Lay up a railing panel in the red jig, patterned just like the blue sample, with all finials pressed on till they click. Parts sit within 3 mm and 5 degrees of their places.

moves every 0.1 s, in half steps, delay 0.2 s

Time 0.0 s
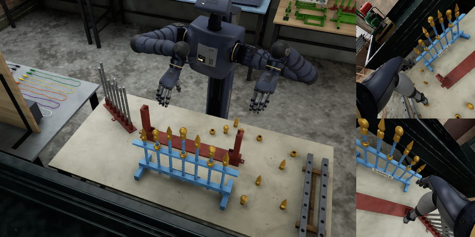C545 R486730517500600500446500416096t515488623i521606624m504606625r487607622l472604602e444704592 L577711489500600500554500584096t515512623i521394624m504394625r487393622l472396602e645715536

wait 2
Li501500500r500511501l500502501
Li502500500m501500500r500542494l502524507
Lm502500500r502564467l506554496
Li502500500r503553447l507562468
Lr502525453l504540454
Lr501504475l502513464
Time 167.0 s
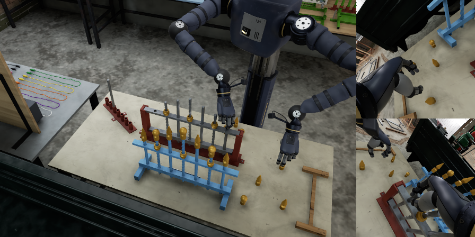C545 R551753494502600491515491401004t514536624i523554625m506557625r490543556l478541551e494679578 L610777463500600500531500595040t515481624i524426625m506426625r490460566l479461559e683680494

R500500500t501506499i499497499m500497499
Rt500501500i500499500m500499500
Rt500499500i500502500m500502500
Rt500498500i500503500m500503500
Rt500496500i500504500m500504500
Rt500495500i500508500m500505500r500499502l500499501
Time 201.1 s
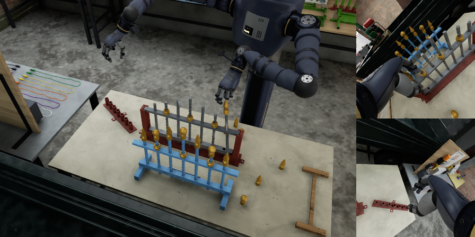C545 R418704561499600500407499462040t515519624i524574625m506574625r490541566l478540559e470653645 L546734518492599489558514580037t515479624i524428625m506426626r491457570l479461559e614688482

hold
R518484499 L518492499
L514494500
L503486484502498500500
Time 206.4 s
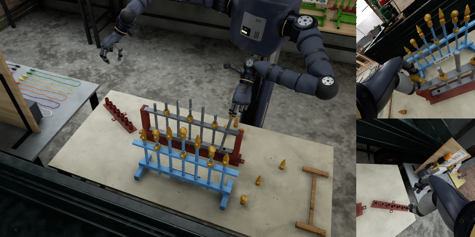C545 R415706561500600500407500462040t515519624i524574625m506574625r490541566l478540559e470654645 L555735496486599490530513594011t515469624i523443625m506441626r490459561l479460555e637687479

L488482506498500492500t501491497i500504499m500508496r500499499l500500499
L492478506498500492500t501489497i499505499m500509496r500499498
L496476506500498492500t501488497m499510496
L494482498504500494500t501487496l500500499
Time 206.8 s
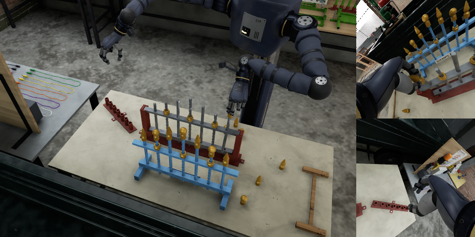C545 R415707561500600500407500462040t515519624i524574625m506574625r490541566l478540559e470654645 L552733497493599488531513594010t515468624i524445625m506441626r490459560l478459554e630686479

L494488490510500496500t501486496i499506498m499511495
L494494486514500496500t501485495r500499499
L495496484514500496500t501484494m500512494r500499498l500499499
L496496486512502496500
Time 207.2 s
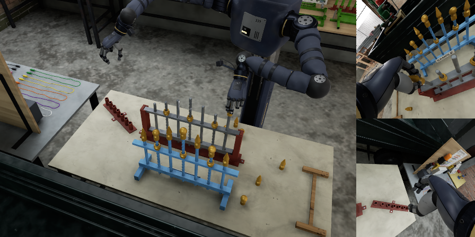C545 R415706561500600500407500462040t515519624i524574625m506574625r490541566l478540559e470653645 L551730496498600492530508595009t515467624i524445625m506441626r490458559l478459553e627684479

L496494488512502496500t501483494i498507497l500499499
hold
hold
L500498502
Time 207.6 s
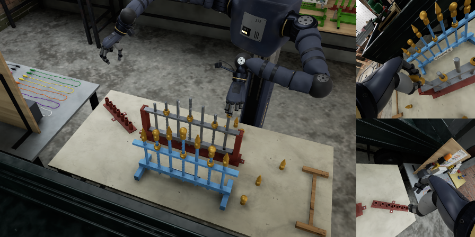C545 R415706561500600500407500462040t515519624i524574625m506574625r490541566l478540559e470654645 L550730493501600501531499595009t515467624i524445625m506441626r490457557l478458552e629683479

hold
hold
L502502504500500500500
L502506504498500500500t500483495i499506498m499513494r499499499l501500499
L500510504
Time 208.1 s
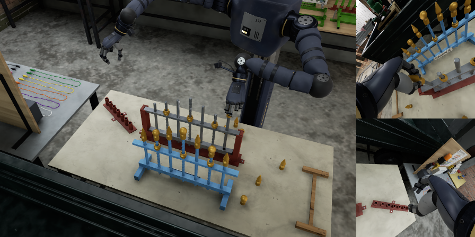C545 R415706561500600500407500462040t515519624i524574625m506574625r490541566l478540559e470654645 L550730493501600501531499595009t515467624i523445625m506441626r490457557l478458552e629683479

L500512502
L500514502
L502512502m500514493
L502506502
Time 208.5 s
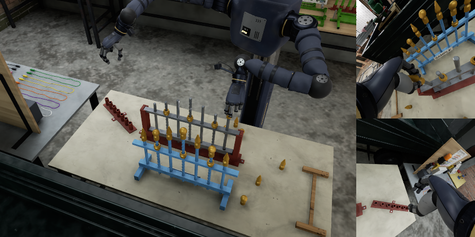C545 R415706561500600500407500462040t515519624i524574625m506574625r490541566l478540559e470654645 L550732493501600499532501595008t515467624i524445625m506441626r490457556l478458551e629685479

L500500500
hold
L500498502502500498500
hold
